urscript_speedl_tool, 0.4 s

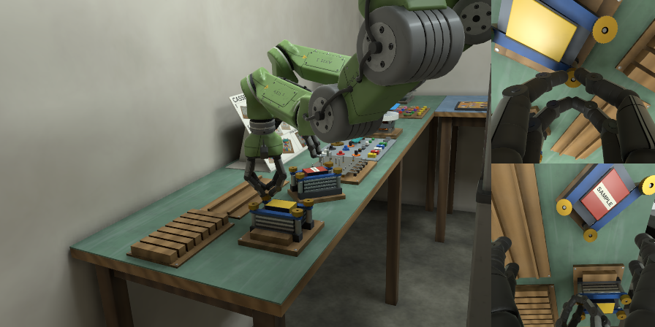R 98 313 1164, 0 100 0, 86 0 -50, 126, tips 18 -80 143, 18 80 143, -18 80 143, -18 -80 143. L 24 366 1015, 0 100 8, -100 -1 4, 6, tips 23 8 145, 18 -14 146, -18 -5 145, -18 4 145. Base. Camera 464, -2 28 96, 100 7 0

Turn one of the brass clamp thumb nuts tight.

speedl(in_tool([-0.001, 0.000, 0.000, 0.00, 0.00, 0.00]), a=5) # right
rq_move(0) # right
set_thumb([0.000, 0.000, 0.000]) # right
set_index([0.000, 0.000, 0.000]) # right
set_middle([0.000, 0.000, 0.000]) # right
set_ring([0.000, 0.000, 0.000]) # right
speedl(in_tool([0.002, 0.000, -0.004, 0.01, 0.00, 0.05]), a=5) # left
rq_move(255) # left
set_thumb([0.000, 0.000, 0.000]) # left
set_index([0.000, 0.000, 0.000]) # left
set_middle([0.000, 0.000, 0.000]) # left
set_ring([0.000, 0.000, 0.000]) # left
set_base([0.000, 0.000, 0.000])
